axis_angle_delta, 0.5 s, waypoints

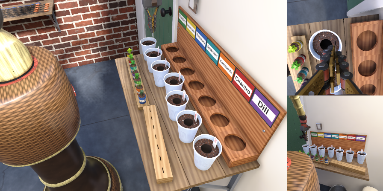R 705 159 192, 0 1 -100, 94 -35 0, 0. Base. Camera 168 -741 722, 32 64 -70, 86 -50 -6

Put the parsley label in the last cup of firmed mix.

position: 0.0 0.0 -1.4; rotation: -0.47 -0.23 0.85 0.1
base: 0.0 0.0 0.0
